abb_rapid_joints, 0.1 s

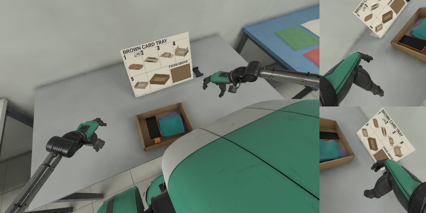R joints 43 96 -54 128 77 -39 14, 402 -305 974, 0 0 -100, 91 42 0, 72, tips 15 4 124, 24 90 125, 6 90 125, -10 40 66, -21 39 60. L joints 54 92 -64 128 73 -43 17, 407 287 971, -1 0 -100, -91 42 1, 96, tips 15 12 123, 23 -106 124, 6 -106 126, -10 -40 66, -21 -39 60. Torso joints 314. Base. Camera 80 112 1601, 48 -18 -86, -40 -91 -4
T_ROB_R: MoveAbsJ [43.0,96.5,-54.3,127.9,76.7,-39.3,13.6], vmax, fine, tool0;
T_ROB_R: g_MoveTo 71.5;
T_ROB_R: Set_thumb [14.8,3.6,124.4];
T_ROB_R: Set_index [23.7,89.7,125.3];
T_ROB_R: Set_middle [6.4,90.4,125.3];
T_ROB_R: Set_ring [-9.7,40.2,65.7];
T_ROB_R: Set_little [-20.9,38.7,59.7];
T_ROB_L: MoveAbsJ [54.1,92.4,-64.4,128.3,72.6,-42.9,17.2], vmax, fine, tool0;
T_ROB_L: g_MoveTo 96.0;
T_ROB_L: Set_thumb [14.9,12.1,123.0];
T_ROB_L: Set_index [23.5,-105.5,124.4];
T_ROB_L: Set_middle [6.1,-105.8,125.6];
T_ROB_L: Set_ring [-10.1,-40.4,66.0];
T_ROB_L: Set_little [-21.4,-38.9,59.5];
Set_torso [314.0];
Set_base [0.0,0.0,0.0];

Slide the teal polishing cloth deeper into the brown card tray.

Stop;
